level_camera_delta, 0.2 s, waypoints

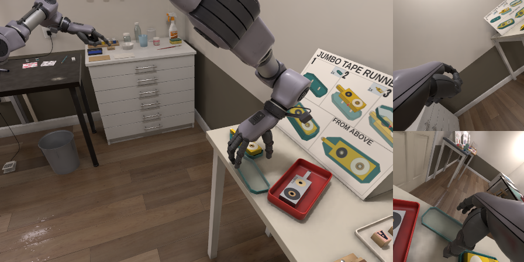R 162 466 526, 3 100 -8, -96 1 -29, 90, tips 15 -6 124, 25 99 126, 5 99 125, -15 99 121, -38 94 107. L -456 340 1130, 33 94 10, -90 34 -28, 0, tips 33 -78 94, 26 -110 122, 5 -40 64, -11 -37 59, -27 -36 54. Base. Camera 518, 0 58 82, 100 0 0

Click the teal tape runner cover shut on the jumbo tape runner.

R499500488500502501499t500501500i500499500m500500500r500500500l500502500 L501500500500500500500t500500500i500500500m500500500r500500500l500500500 B501500500
